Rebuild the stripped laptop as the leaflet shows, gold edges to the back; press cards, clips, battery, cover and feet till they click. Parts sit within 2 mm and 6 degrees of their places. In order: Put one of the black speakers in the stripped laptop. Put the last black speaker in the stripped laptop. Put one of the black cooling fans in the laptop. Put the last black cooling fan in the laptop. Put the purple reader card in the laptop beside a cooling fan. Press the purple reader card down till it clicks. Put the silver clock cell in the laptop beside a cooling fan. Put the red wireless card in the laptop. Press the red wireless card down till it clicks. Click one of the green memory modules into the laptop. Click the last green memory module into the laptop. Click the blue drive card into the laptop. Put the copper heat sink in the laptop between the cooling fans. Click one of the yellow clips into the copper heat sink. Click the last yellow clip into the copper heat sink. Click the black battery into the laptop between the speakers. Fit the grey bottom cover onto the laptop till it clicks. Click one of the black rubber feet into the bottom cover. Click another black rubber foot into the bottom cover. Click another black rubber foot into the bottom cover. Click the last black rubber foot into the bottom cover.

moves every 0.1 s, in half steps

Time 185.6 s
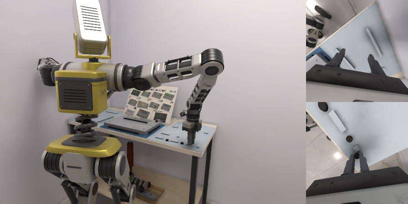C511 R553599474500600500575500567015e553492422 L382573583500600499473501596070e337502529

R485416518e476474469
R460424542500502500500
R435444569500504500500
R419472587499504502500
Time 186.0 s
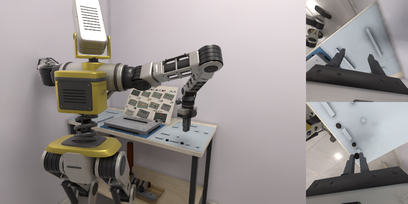C511 R545582482501600500576499565015e552491420 L382573583501600499473501596070e337502529

R415492593499504502500
R411500596500504500500
R411500596500504500500
R412500595500504500500
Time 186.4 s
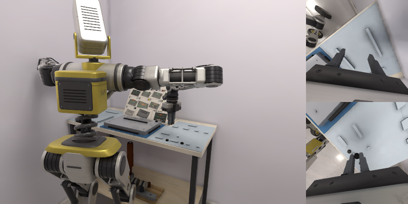C511 R528581500500600500578500563015e562510442 L382573583500600499473501596070e337502529

R412502595502504501500
R412502595502504501500e480582636
R412500595500504500500e462568637
R412498595500504500500
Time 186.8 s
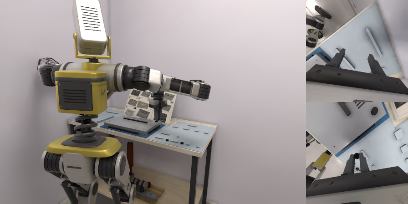C511 R507581523500600500580500560015e558528472 L382573583500600499473501596070e337502529

R412500595
R412502595502502501500
R412500595502504501500
R412500595502504501500
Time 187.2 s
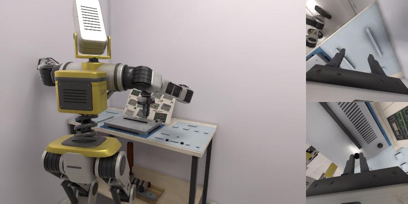C511 R488581543500600499582500558015e542537497 L382573583500600499473501596070e337502529

R412500595502504501500
R412500595502504501500
R412500595502504501500
R412502595
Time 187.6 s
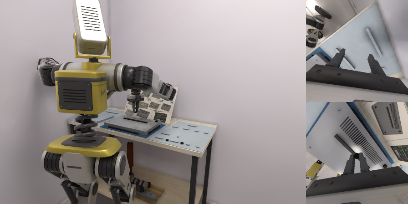C511 R468581563500600499584500555015e520536514 L382573583500600499473501596070e337502529

R415504593502502501500
R422510586504504501500
R433518575
R455526551
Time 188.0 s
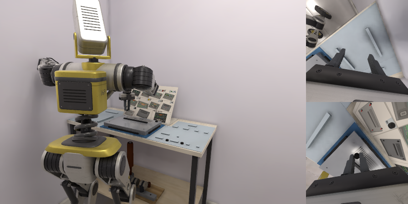C511 R453582579500600499585501553015e494531523 L382573583500600499473501596070e337502529

R478532530503500499500
R492526514
R498512506
hold
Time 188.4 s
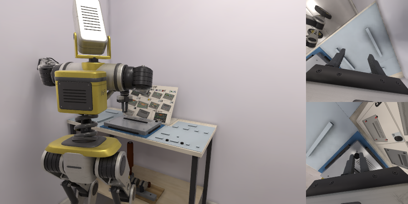C511 R448587585501600500585500553015e486531523 L382573583500600499473501596070e337502529

hold
hold
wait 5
R500512500
R500522500
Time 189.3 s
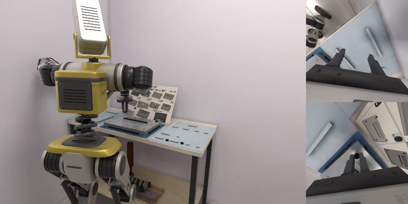C511 R448588585500600500585500553015e486531523 L382573583501600499473501596070e337502529

R500524500
R500518500
R500512500
R500508500
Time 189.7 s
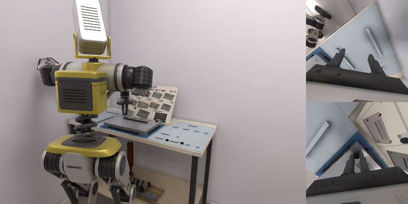C511 R448592585500600500585500553016e485533523 L382573583501600499473501596070e337502529

R500506500
R500506500
R500506500
R500504500
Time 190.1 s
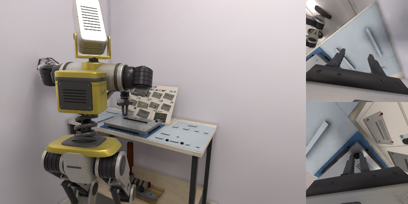C511 R448594585500600500585500553016e484533523 L382573583501600499473501596070e337502529

R500502500
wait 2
R500508500
R500514500
R500520500
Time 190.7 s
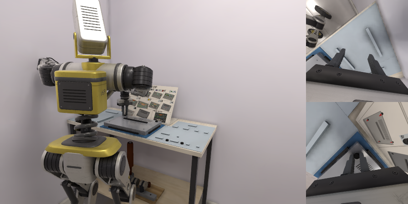C511 R448594585501600500585499553017e484533523 L382572583501600499473501596070e337502529

R500524500
hold
hold
R500512500
R500502500499502502510
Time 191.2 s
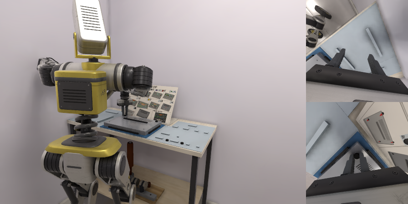C511 R448594585501600500585499553017e484533523 L382573583501600499473501596070e337502529

R500500500499502502506
R500500500500500500500
hold
R500496500
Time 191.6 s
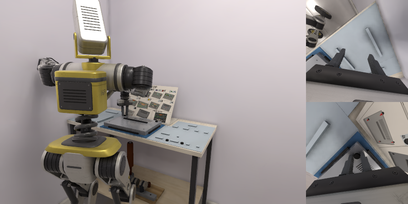C511 R448594585500600500585500553023e484534523 L382573583501600499473501596070e337502529

R500478500
R503458497500500500505e521480506
R521448478
R541452454500498500500
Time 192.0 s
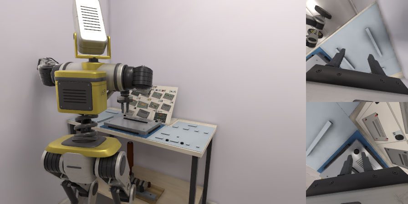C511 R448588584500600500585500553028e491531523 L382573583501600499473501596070e337502529

R563470432500496500500
R575490417
R582500410497496501500
R583502408497496501500
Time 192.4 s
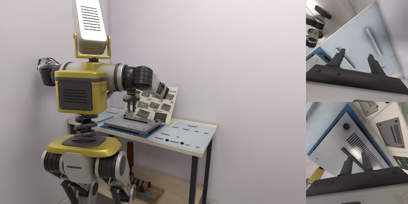C511 R465583567500600501583499555028e516536516 L382573583501600499473501596070e337502529

R584502406498496499500e604508435
R584502406498496499500
R584502406497496501500
R584502406497496501500
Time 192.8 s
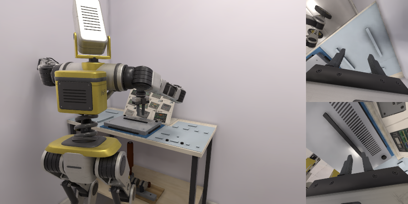C511 R483583547500600501582499558028e538538500 L382573583501600499473501596070e337502529

R584500406498494499500
R585500407
R585502407498496499500
R584502406497496501500
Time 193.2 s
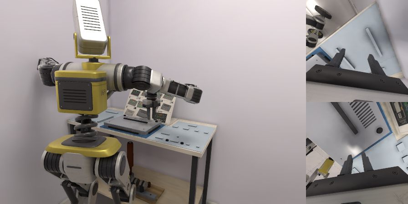C511 R501583527500600501580499560028e554532478 L382573583501600499473501596070e337502529

R583500408498496499500
R583500408498496499500
R583500408498494499500
R583500408
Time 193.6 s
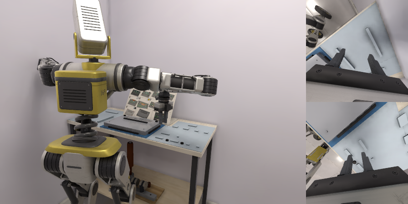C511 R517583509500600500578500563028e562516450 L382573583501600499473501596070e337502529

R583502408500496500500
R582504410500496500500e466402393
R575514417500496500500e462426415
R565528431
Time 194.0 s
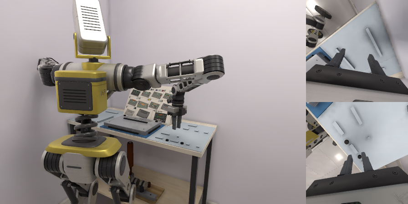C511 R535584490500600500576500565028e556496427 L382573583501600499473501596070e337502529

R543534455498498499500
R521534478498498499500
R507524494
R501510498
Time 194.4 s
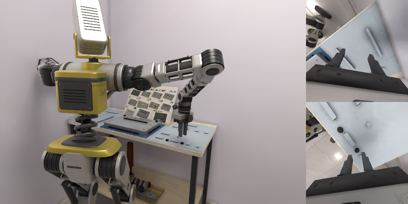C511 R543591482500600500575500567028e555493425 L382573583501600499473501596070e337502529

hold
hold
R500502500
hold
R500500500
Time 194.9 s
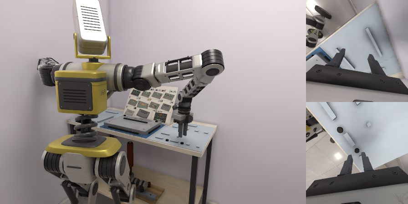C511 R543592482500600500575500567028e555493425 L382573583501600499473501596070e337502529

hold
R500502500
R500514500
R500530500
R500538500
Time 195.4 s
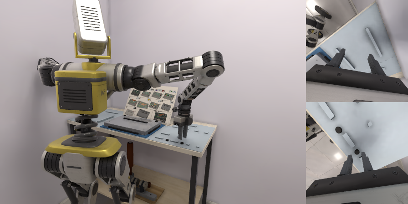C511 R543596482500600500575500567028e556495427 L382573583501600499473501596070e337502529

R500538500
R500530500
R502520501
R500512500
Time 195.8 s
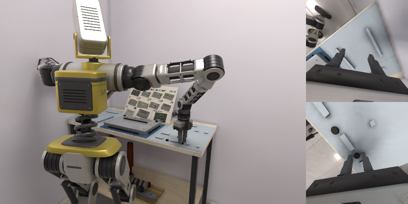C511 R543601482500600500575500567028e558498430 L382573583501600499473501596070e337502529

hold
R500502500
R500500500500500500481
hold
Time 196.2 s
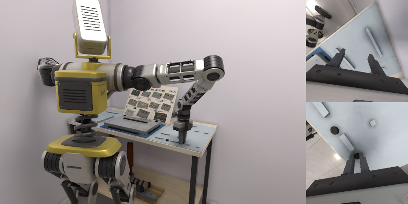C511 R543602482500600500575500567016e558498431 L382573583501600499473501596070e337502529

hold
hold
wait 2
R500482500
R500460500
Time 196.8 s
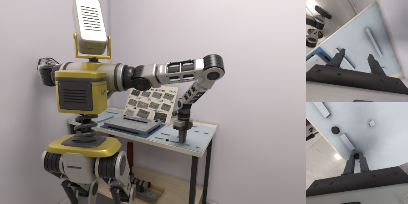C511 R543599482500600500575500567016e558498430 L382573583500600499473501596070e337502529

R494434504500496500500
R482418512500492500500
R455424532500490500500
R429442552500488500500
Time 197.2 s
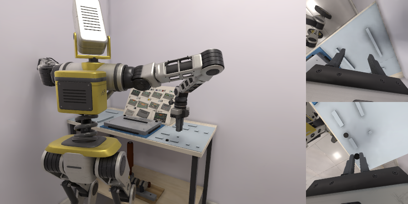C511 R536584486501600500571499571016e555493425 L382573583501600499473501596070e337502529

R411468569499488502500
R404490576499488502500
R398500574500486500500
R393502566500486500500
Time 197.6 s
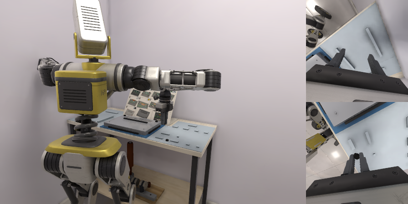C511 R515581502500600500563500578016e562512445 L382573583500600499473501596070e337502529

R389500554500488500500e489606635
R385500548502488501500e468590638
R383500547502486501500
R385502548500486500500
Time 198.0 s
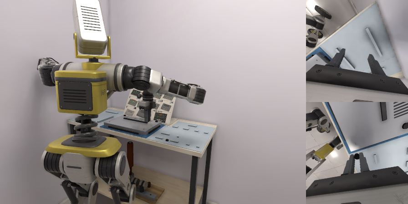C511 R490581512500600500556500583016e555533474 L382573583500600499473501596070e337502529

R387500553500486500500
R390500558499486502500e415520619
R391500561499486502500e414492611
R390500563502488501500e412480599
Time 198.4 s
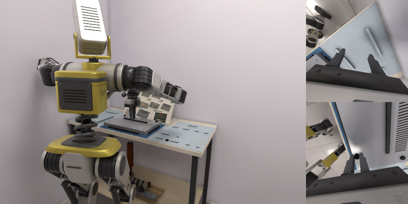C511 R469581523500600499548500588016e537539501 L382573583500600499473501596070e337502529

R391500561502488501500e406486584
R393500561501486503500
R393500561501486503500
R393502561501486503500
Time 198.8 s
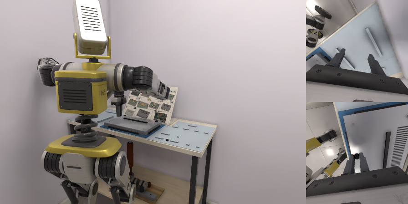C511 R443581537501600500538500592016e514536516 L382573583500600499473501596070e337502529

R401510556502486501500
R417520547502488501500
R445528532
R472532517501496503500
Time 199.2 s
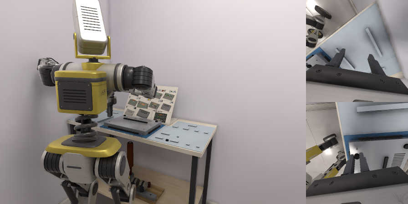C511 R428585546501600500532500595016e496536521 L382573583500600499473501596070e337502529

R491524507
hold
hold
hold
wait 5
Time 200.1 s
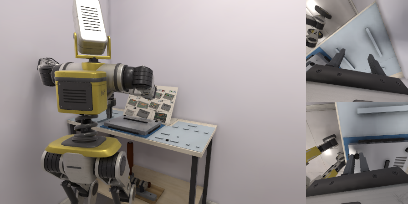C511 R427587546500600500531500595016e495537521 L382573583501600499473501596070e337502529

R500512500
R498522499
R498522499
R500516500
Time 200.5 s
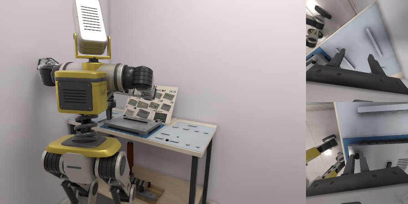C511 R427591546500600500531500595016e494539521 L382573583501600499473501596070e337502529

R500512500
R500510500
R500506500
R500506500
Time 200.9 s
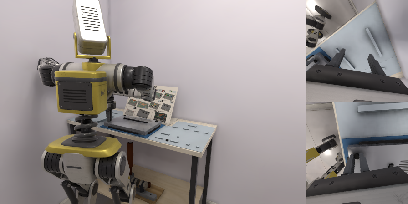C511 R427593546500600500531500595016e494540520 L382573583501600499473501596070e337502529

R500506500
R500504500
R500502500
hold
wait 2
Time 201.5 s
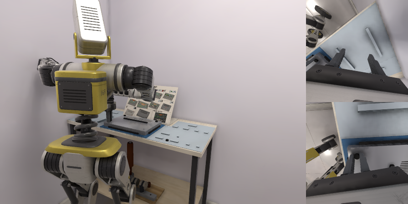C511 R427594546500600500531500595017e494540520 L382573583501600499473501596070e337502529

R500506500
R500512500
R500518500
R500522500
R500522500
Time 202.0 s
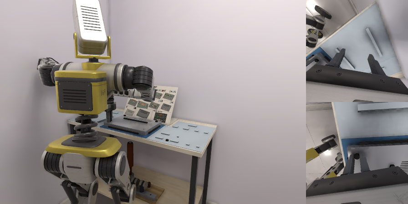C511 R427594546500600501531499595017e494540520 L382572583500600499473501596070e337502529

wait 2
R500510500
R500502500500500500510
R500500500500500500506
R500494500
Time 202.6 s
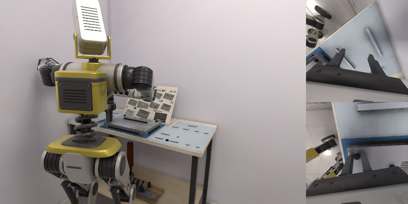C511 R427595546500600501531499595023e494541520 L382573583501600499473501596070e337502529

R500478500
R505460498500500500505
R525448484e532474506
R551448468
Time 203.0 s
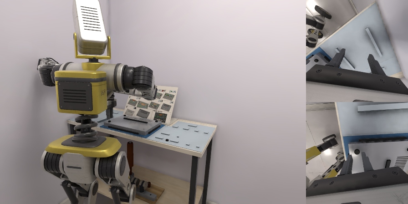C511 R429587545500600501531499595028e497537521 L382573583501600499473501596070e337502529

R580468454
R600490442
R606502436
R606502436
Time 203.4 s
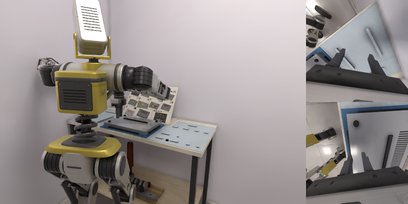C511 R449583534500600501531499595028e518537515 L382573583501600499473501596070e337502529

R606502436
R608500437
R609502435
R608502437
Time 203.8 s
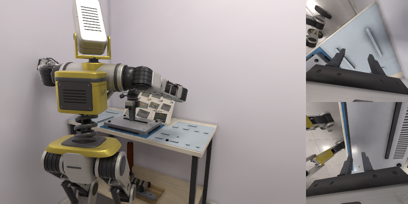C511 R472583520500600501531499595028e541536498 L382573583501600499473501596070e337502529

R607502439
R610500442
R614500450498500499500
R615500459
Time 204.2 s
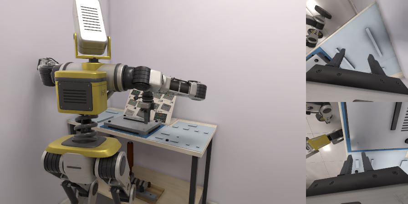C511 R496583508500600501531499595028e558527471 L382573583501600499473501596070e337502529

R614504456
R608508448
R588518440
R562528438
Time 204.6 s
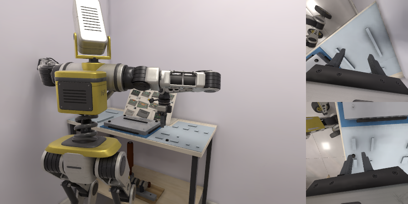C511 R518585497500600500531500595028e562511443 L382573583501600499473501596070e337502529

R533534455
R512532475
R502522490
hold
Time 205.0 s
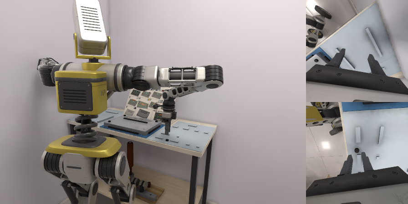C511 R523591491500600500531500595028e561507436 L382573583501600499473501596070e337502529

R500502500
hold
hold
R500516500
R500532500
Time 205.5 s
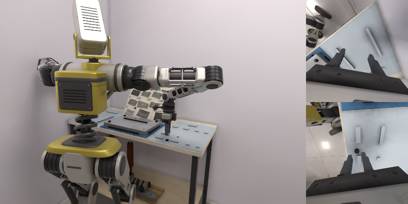C511 R523594491500600500531500595028e561508437 L382573583501600499473501596070e337502529

R500540500
R500538500
R500530500
R500520500
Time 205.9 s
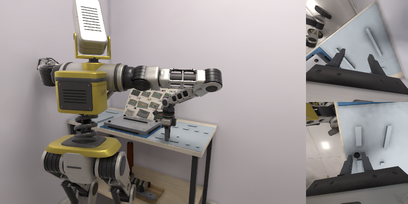C511 R523601491500600500531500595028e562511441 L382573583501600499473501596070e337502529

R500510500
R500504500
hold
hold
R500500500500500500481
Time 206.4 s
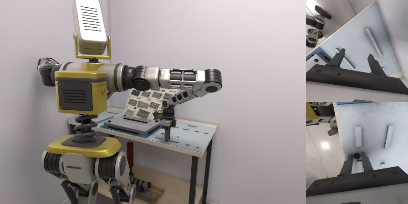C511 R523602491500600500531500595028e562511441 L382573583501600499473501596070e337502529

hold
hold
hold
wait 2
R499480502
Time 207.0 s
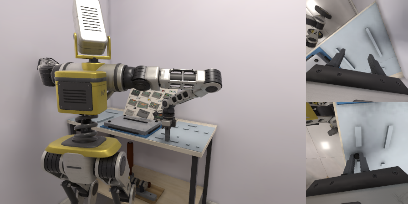C511 R523602491500600500531500595016e562511441 L382573583501600499473501596070e337502529

R500458504
R504432517
R499418532
R463424550
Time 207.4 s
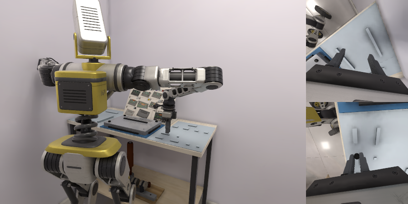C511 R523589494500600501531499595016e561508439 L382573583501600499473501596070e337502529

R426444564
R400470564e500572633
R386492557e483572650
R389508549e465564645
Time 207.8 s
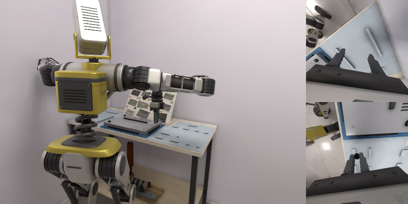C511 R507581506500600500531500595016e561522464 L382573583500600499473501596070e337502529

R401520539
R434528526
R466532515
R489522506
